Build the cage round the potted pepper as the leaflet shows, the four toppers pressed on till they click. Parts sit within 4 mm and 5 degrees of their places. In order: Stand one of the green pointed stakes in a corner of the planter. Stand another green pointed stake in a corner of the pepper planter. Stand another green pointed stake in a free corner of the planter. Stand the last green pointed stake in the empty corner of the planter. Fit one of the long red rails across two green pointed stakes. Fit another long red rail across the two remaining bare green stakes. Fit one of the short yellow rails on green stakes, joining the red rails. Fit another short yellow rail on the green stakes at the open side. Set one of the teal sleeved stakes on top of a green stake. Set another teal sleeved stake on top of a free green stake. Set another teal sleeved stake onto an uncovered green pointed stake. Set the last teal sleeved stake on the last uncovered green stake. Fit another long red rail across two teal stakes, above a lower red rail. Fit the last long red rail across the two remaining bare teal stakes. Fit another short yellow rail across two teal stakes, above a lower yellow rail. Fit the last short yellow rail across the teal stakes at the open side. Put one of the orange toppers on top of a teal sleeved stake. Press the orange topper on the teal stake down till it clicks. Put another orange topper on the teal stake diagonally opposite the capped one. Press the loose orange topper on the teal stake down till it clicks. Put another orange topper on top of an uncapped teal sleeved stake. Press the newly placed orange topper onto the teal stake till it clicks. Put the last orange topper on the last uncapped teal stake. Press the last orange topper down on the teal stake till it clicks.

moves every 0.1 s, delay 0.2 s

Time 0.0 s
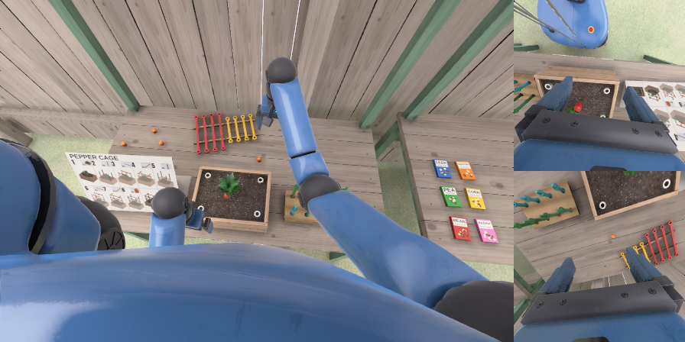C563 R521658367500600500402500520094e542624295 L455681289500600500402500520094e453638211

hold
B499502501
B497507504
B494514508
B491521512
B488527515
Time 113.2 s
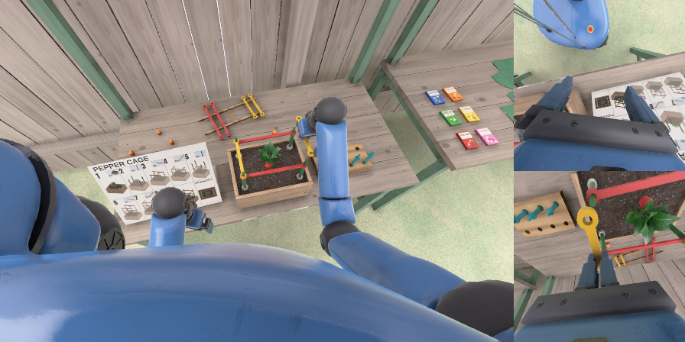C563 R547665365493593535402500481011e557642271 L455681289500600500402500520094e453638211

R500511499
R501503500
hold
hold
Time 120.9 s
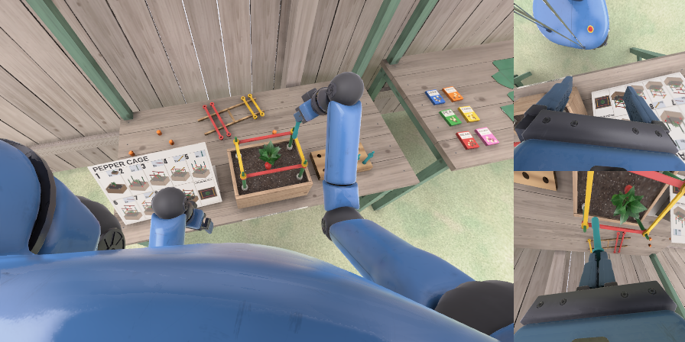C563 R536642369472587540419501441007e558637280 L455681289500600500402500520094e452638211

R446493503500481500500
R445496502500482500500
R445498502500482501500
R446499502500482501500
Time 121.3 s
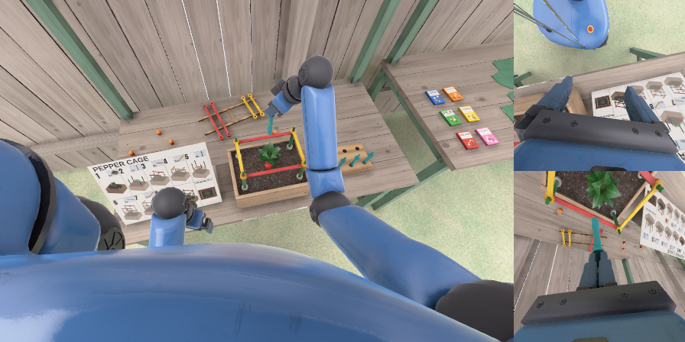C563 R513638370462588529439500420007e550632287 L455681289500600500402500520094e452638211

R450500502501484500500
R460506501501487500500
R472512501500491501500
R486517501500495501500
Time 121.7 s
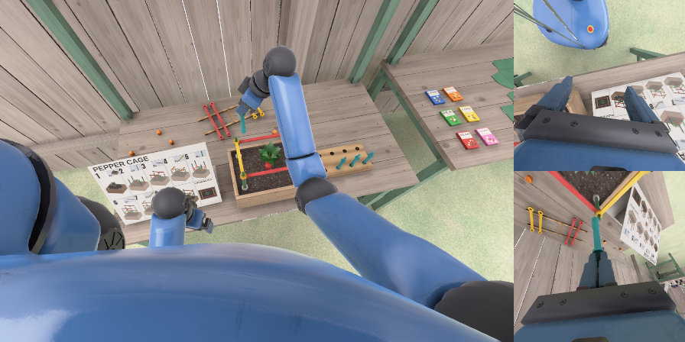C563 R490638371455587519462500408007e540625293 L455681289500600500402500520094e453638211

R496518500
R500512499
R501503500
hold
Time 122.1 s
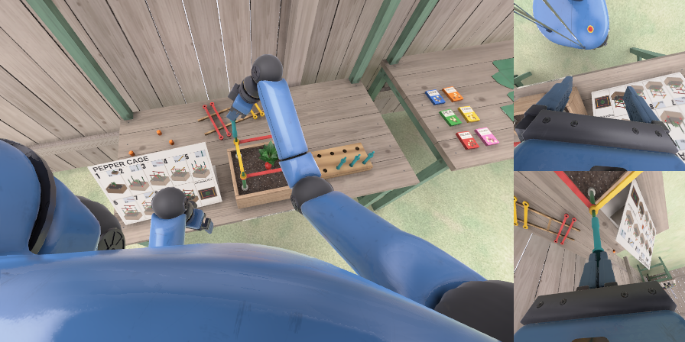C563 R484646371453587515468500405007e537624293 L455681289500600500402500520094e453638211

hold
R500502500500500499500
R500505501499500498500
R500508500
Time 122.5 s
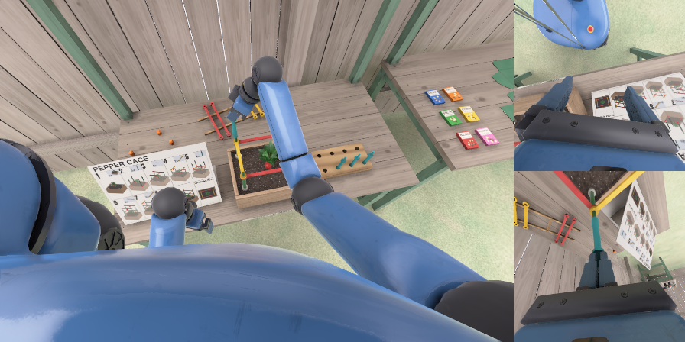C563 R484646372454587515468500405007e538624293 L455681289500600500402500520094e453638211

R500510500
R500512500
R500512500
R500510499
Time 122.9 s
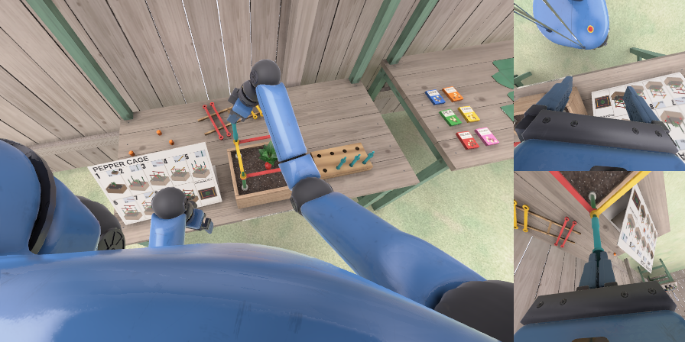C563 R484650372455588515468500405007e537624293 L455681289500600500402500520094e453638211

R500506500
R500503500
hold
hold
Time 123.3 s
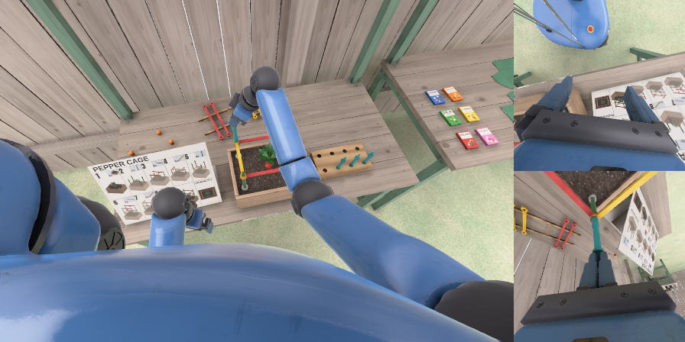C563 R484654372455588515468500405007e538626292 L455681289500600500402500520094e453638211

R500500500500500500517
hold
hold
hold
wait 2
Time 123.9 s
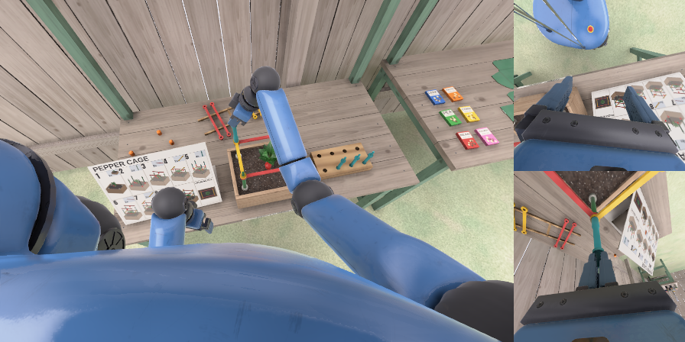C563 R484654372455588515468500405016e538626292 L455681289500600500402500520094e453638211

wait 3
R500487500
R501474500
R503465500501501500500
R508464499500503500500
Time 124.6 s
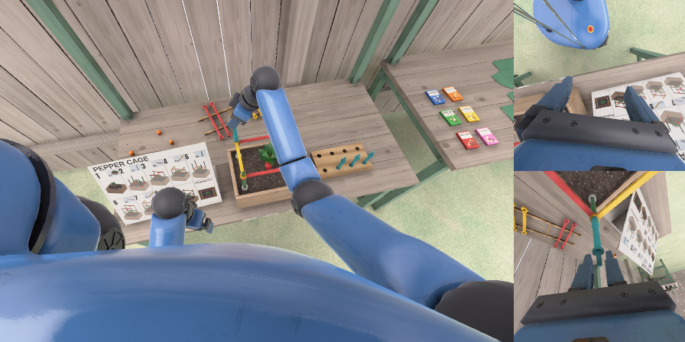C563 R484652372455588515468500405024e538625292 L455681289500600500402500520094e453638211

R516473500500506501500
R525487500500509502500
R536503500501513502500
R543514500501516502500
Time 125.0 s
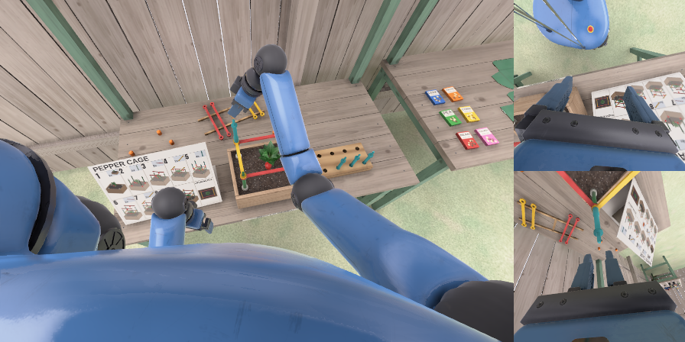C563 R488638372455588518464500407024e538623295 L455681289500600500402500520094e453638211

R546521500501517502500
R547522500502517502503
R548523500502517502500
R547522500502517502500
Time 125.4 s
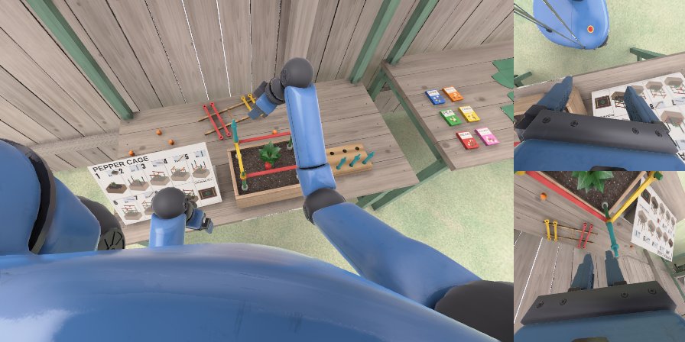C563 R506642372458586529443500418024e547631287 L455681289500600500402500520094e452638211

R547522500502517502500
R548523500502517501504
R549523500502517501500
R548522500502517501500
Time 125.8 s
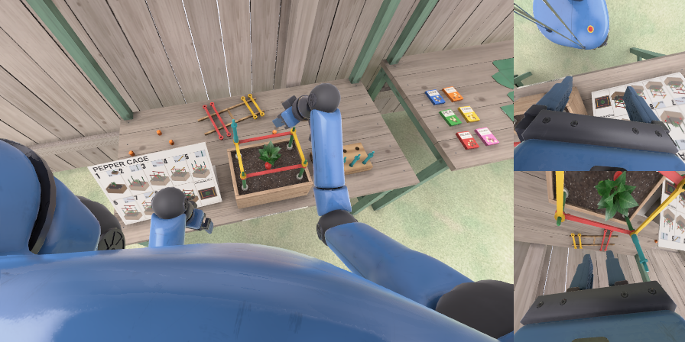C563 R527652371464583542424500435027e555639276 L455681289500600500402500520094e453638211

R548522500503517501500
R548522500503517501500
R549522499503517501500
R549522499503518500503
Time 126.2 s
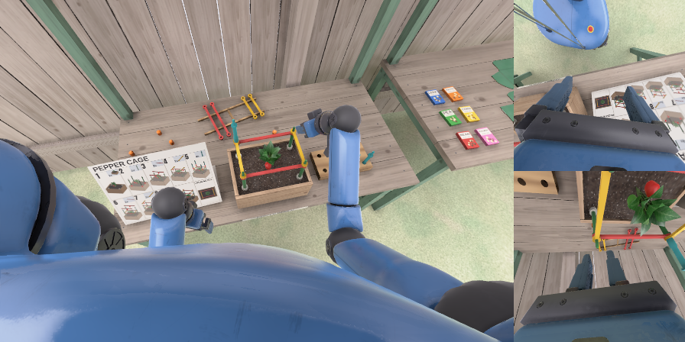C563 R549662371475581553410500457028e561644266 L455681289500600500402500520094e453638211

R549522499503518500500
R549522499503517500500
R549522498502517500500
R548523498502517500500
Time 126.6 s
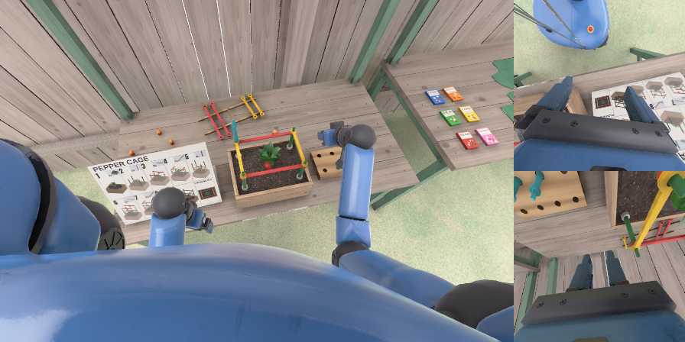C563 R571672371489578561402500483031e564646259 L455681289500600500402500520094e453638211

R545527498503516499500
R540532498503515499500
R529537499502511500500
R518539500501506499500
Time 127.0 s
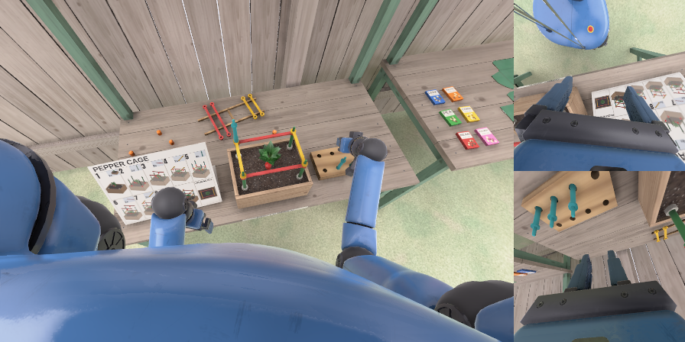C563 R592683370505576565400500508031e566647256 L455681289500600500402500520094e453638211

R508533500500503499500
R501523500
R499511500
R499503499
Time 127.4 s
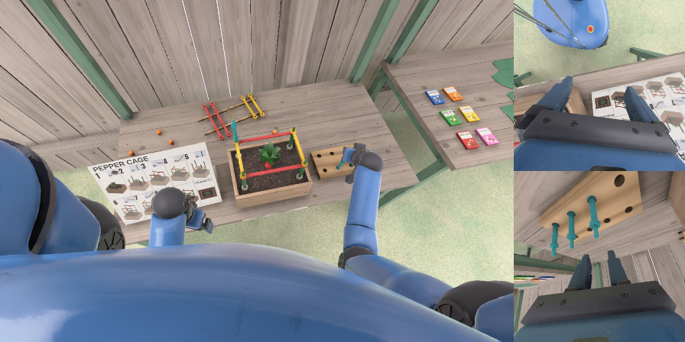C563 R601699370513575565402501519031e567647256 L455681289500600500402500520094e452638211

hold
hold
R500510500
R500521501500500501469
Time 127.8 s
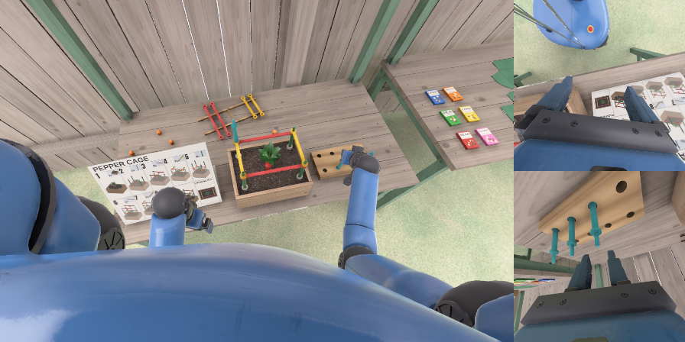C563 R601702369513575565402501519031e567647256 L455681289500600500402500520094e453638211

R500522501
R500517500
R500510499
hold
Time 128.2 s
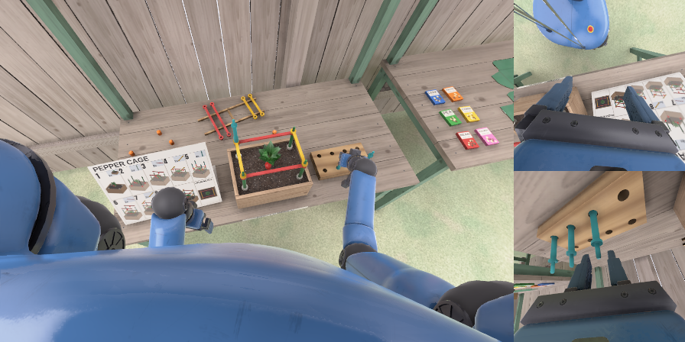C563 R601709370513575565402500519029e568646258 L455681289500600500402500520094e452638211

hold
hold
hold
hold
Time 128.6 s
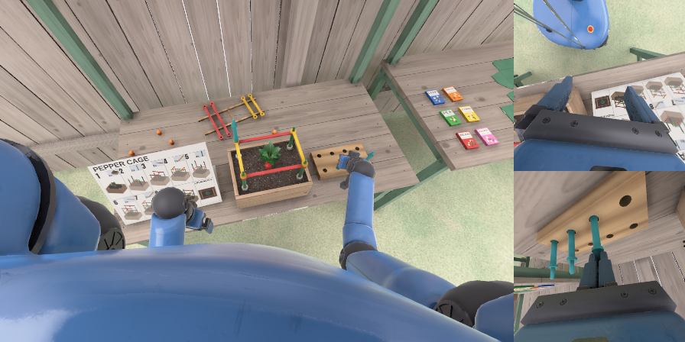C563 R601712370513575565402500519007e568646259 L455681289500600500402500520094e453638211

hold
R500487500
R500472500
R499458500
R497450500500499500500
R494447499500498500500
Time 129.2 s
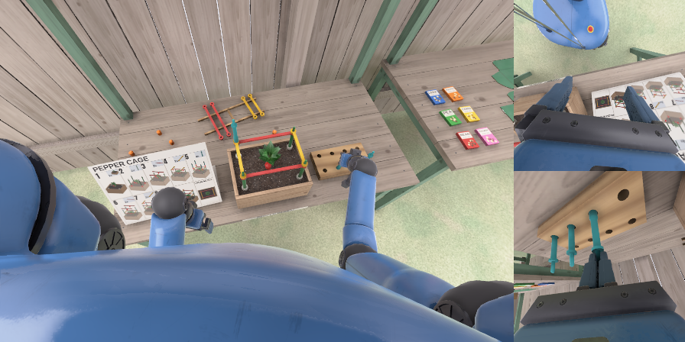C563 R601706369513575565402500519007e568646257 L455681289500600500402500520094e452638211

R489447497501496500500
R483449496501494500500
R478451495500493500500
R471454492500491500500
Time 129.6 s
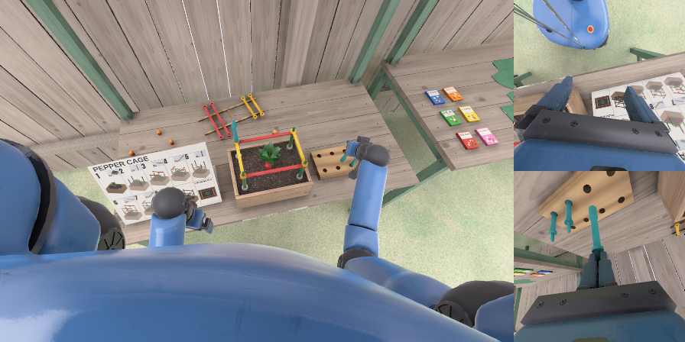C563 R598683369511574566401500516007e566647254 L455681289500600500402500520094e453638211

R465458490500489500500
R459464489500487500500
R454469488500486500500
R452474486500485500500
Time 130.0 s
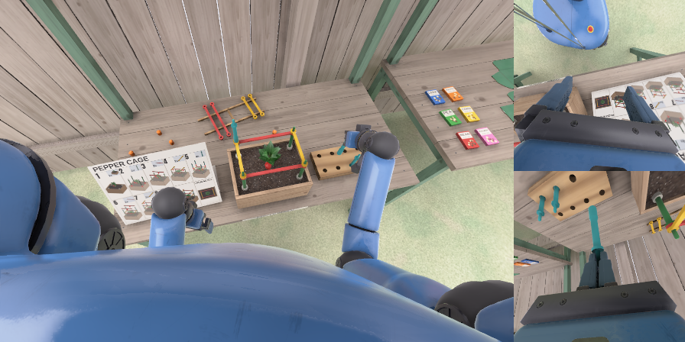C563 R586663365502574567400500503007e565647254 L455681289500600500402500520094e452638211

R449478485500484501500
R447482485500483501500
R447484484500483500500
R446484484500483500500
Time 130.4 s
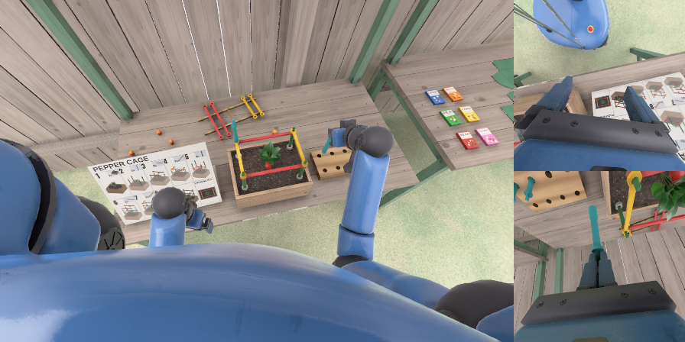C563 R565651359488574566402500481007e562648252 L455681289500600500402500520094e452638211

R446484484500483501500
R446484484500483501500
R447485483500483500500
R447485483500483500500
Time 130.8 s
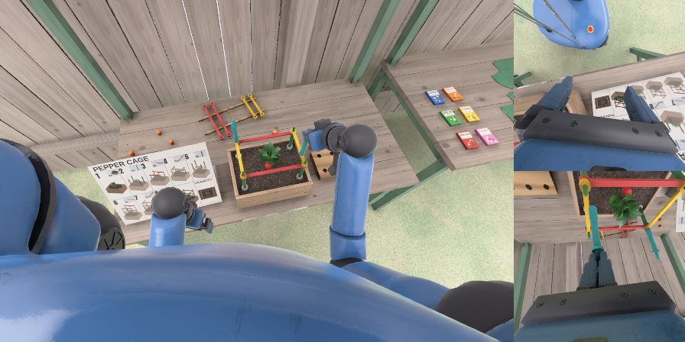C563 R542644352472574561409500458007e559648252 L455681289500600500402500520094e452638211

R447484483500483501500
R447484483500483501500
R448485483500483500500
R451491484500484500500
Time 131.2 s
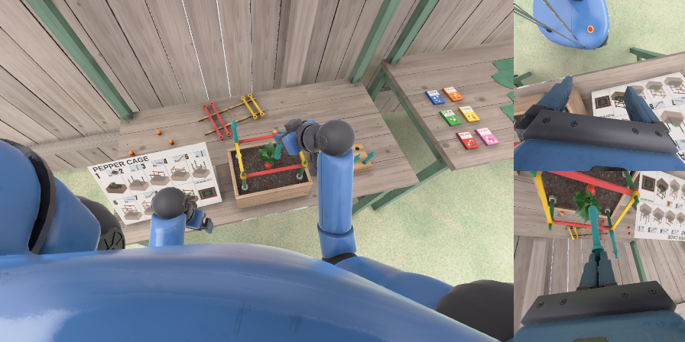C563 R518637344458574552423500436007e555647256 L455681289500600500402500520094e452638211

R457500485500486501500
R469514489500490501500
R481526493500493500500
R491527496
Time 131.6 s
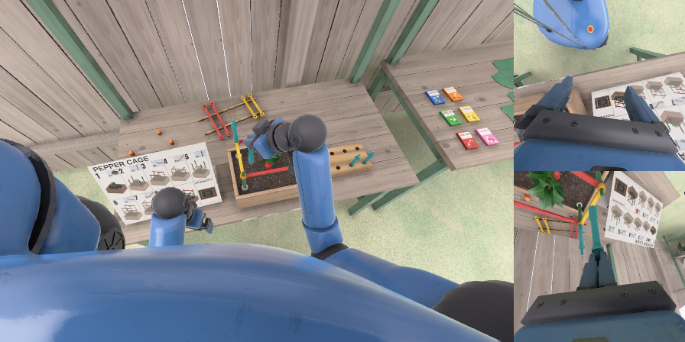C563 R497633337447574541440501420007e550645260 L455681289500600500402500520094e453638211

R498522498
R500513500
hold
hold
